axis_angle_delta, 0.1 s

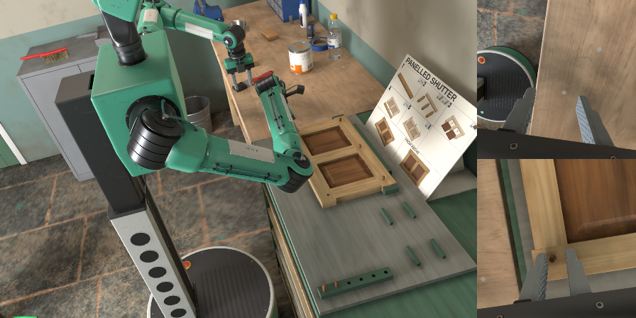R 502 147 953, 34 0 -94, 0 -100 0, 22. L 377 423 1027, 0 0 -100, 100 1 0, 50. Base. Camera 216 -1058 1870, 4 77 -64, 96 -19 -18

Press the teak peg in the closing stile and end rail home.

right position: 0.0 0.6 -0.8; rotation: -0.98 -0.14 -0.14 0.2
left position: -0.2 0.0 0.1; rotation: 0.14 -0.97 0.18 0.1
base: 0.0 0.0 0.0
